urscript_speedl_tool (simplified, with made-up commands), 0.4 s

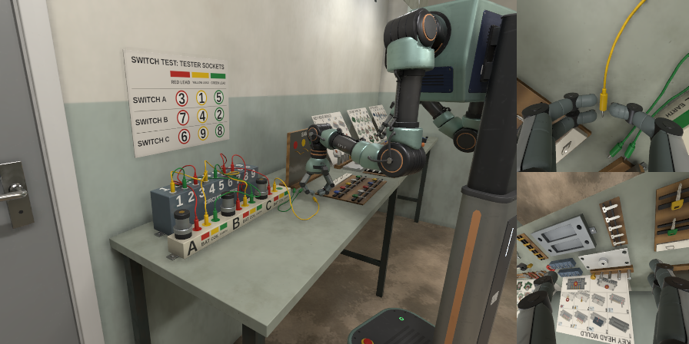R 629 197 1421, -11 89 43, -78 19 -59, 126, tips 0 -75 146, 12 74 147, -12 74 147. L 221 393 1060, 0 100 0, -100 0 -9, 14, tips 0 16 130, 12 -15 131, -12 -15 131. Base. Camera 420, 0 28 96, 100 -1 0

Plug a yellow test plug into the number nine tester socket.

right: speedl(in_tool([0.000, 0.000, 0.000, 0.00, 0.00, 0.00]), a=5)
right: rq_move(0)
right: set_thumb([0.000, 0.000, 0.000])
right: set_index([0.000, 0.000, 0.000])
right: set_middle([0.000, 0.000, 0.000])
left: speedl(in_tool([0.000, -0.002, 0.054, 0.00, 0.00, 0.00]), a=5)
left: rq_move(226)
left: set_thumb([0.000, 0.000, 0.000])
left: set_index([0.000, 0.000, 0.000])
left: set_middle([0.000, 0.000, 0.000])
set_base([0.000, 0.000, 0.000])
